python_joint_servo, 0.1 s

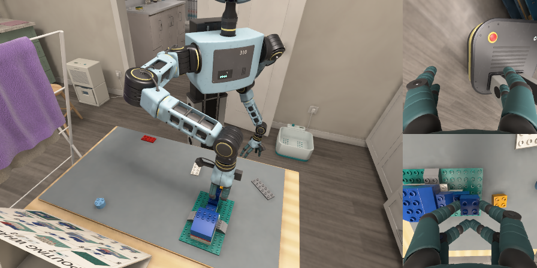R joints 97 49 -110 89 -85 76 85, 515 -261 905, -1 -1 -100, -70 72 0, 25, tips 19 -21 130, 19 21 131, -19 5 126, -19 -5 126. L joints -35 -7 24 69 -154 42 -134, 59 268 468, 0 -18 -98, 0 -98 18, 112, tips 19 66 131, 19 -66 131, -19 -66 131, -19 66 131. Torso joints 700. Base. Camera 876 -520 1499, -70 35 -62, 43 90 3
right.servo_j([1.691, 0.850, -1.924, 1.562, -1.487, 1.318, 1.488])
right.gripper.move(0.025)
right.move_thumb(0.019, -0.021, 0.130)
right.move_index(0.019, 0.021, 0.131)
right.move_middle(-0.019, 0.005, 0.126)
right.move_ring(-0.019, -0.005, 0.126)
left.servo_j([-0.604, -0.121, 0.413, 1.204, -2.685, 0.731, -2.343])
left.gripper.move(0.112)
left.move_thumb(0.019, 0.066, 0.131)
left.move_index(0.019, -0.066, 0.131)
left.move_middle(-0.019, -0.066, 0.131)
left.move_ring(-0.019, 0.066, 0.131)
torso.move(0.700)
base.move(0.000, 0.000, 0.000)

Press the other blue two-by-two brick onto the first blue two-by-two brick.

right.servo_j([1.683, 0.846, -1.926, 1.556, -1.489, 1.311, 1.487])
right.gripper.move(0.010)
right.move_thumb(0.019, 0.000, 0.122)
right.move_index(0.019, -0.012, 0.114)
right.move_middle(-0.019, -0.012, 0.115)
right.move_ring(-0.019, 0.012, 0.115)
left.servo_j([-0.603, -0.121, 0.413, 1.204, -2.687, 0.732, -2.342])
